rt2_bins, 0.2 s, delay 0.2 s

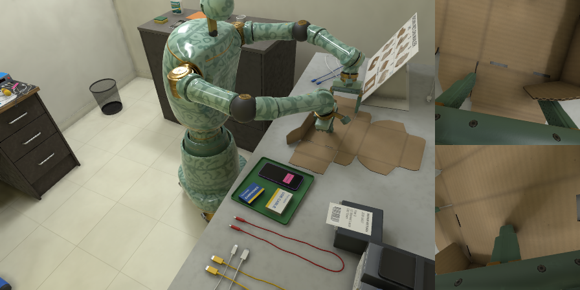R 661 -40 16, 17 41 -90, -6 -90 -42, 0. L 677 115 26, 4 -25 -97, -100 7 -5, 100. Base. Camera 782 -1042 814, -42 62 -66, 87 48 -11

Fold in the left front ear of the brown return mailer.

0 128 128 128 128 128 128 255 119 110 127 128 130 127 23 128 128 128
